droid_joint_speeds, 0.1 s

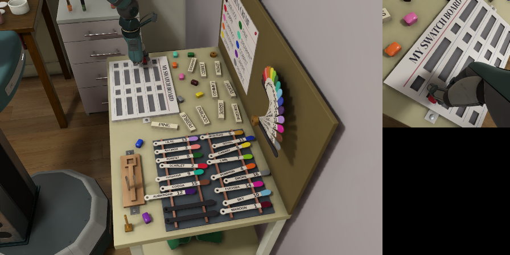R joints -33 50 99 32 128, 494 307 832, 4 60 -80, -6 -80 -60, 0, tips 48 51 117, 20 43 118, 5 40 64. Torso joints 675. Base. Camera 556 -781 1633, 9 66 -75, 99 -12 2

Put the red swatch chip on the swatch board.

[0.00, 0.00, 0.00, 0.00, 0.00, 1.00, 0.000, 0.000, 0.000, 0.000, 0.000, 0.000, 0.000, 0.000, 0.000, 0.000, 0.000, 0.000, 0.00]
